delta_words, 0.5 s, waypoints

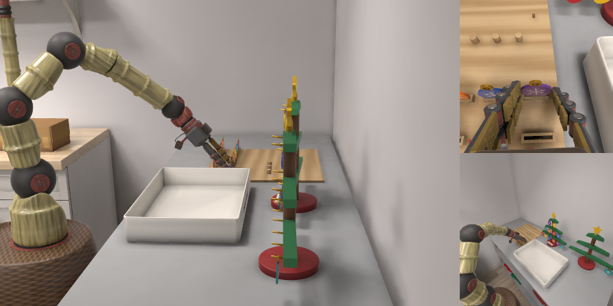R -26 522 1757, 64 76 -7, -10 0 -99, 47. Base. Camera 1410, -1 26 97, 100 3 0

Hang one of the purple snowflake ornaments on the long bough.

R left 1 up 99 near 11 close 4
